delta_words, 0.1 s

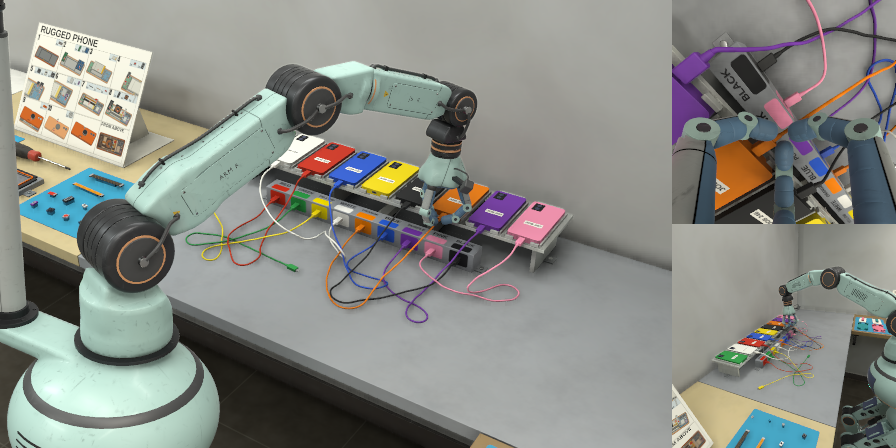R 202 934 1514, -7 99 -12, -99 -5 11, 13, tips 0 -15 133, 12 7 132, -13 7 133. Base. Camera 1019, 0 53 85, 100 0 0

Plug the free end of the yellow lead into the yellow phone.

R up 3 close 1t500500500i500500500m499500500 B500500500
